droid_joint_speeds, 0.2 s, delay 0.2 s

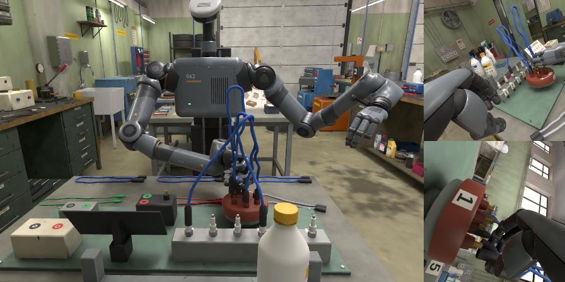R joints 41 20 -80 92 -52 -62 27, 557 111 139, 95 -28 -16, 31 93 19, 22, tips 13 27 123, 25 67 125, 6 64 125, -14 43 56. L joints -6 40 47 111 94 -95 -29, 422 470 221, 17 -39 -90, -82 45 -35, 24, tips 17 -27 124, 25 -67 124, 6 -67 124, -13 -40 67. Torso joints 659. Base. Camera 1281 106 473, -96 -8 -28, -8 100 -1

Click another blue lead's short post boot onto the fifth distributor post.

[-0.01, -0.02, -0.02, -0.09, -0.05, 0.03, 0.07, 0.93, 0.000, 0.000, 0.000, 0.000, 0.000, 0.000, 0.000, 0.000, 0.000, 0.000, 0.000, 0.000, 0.01, 0.01, -0.02, -0.01, -0.01, 0.01, 0.00, 0.75, 0.000, 0.000, 0.000, 0.000, 0.000, 0.000, 0.000, 0.000, 0.000, 0.000, 0.000, 0.000, 0.000, 0.000, 0.000, 0.00]
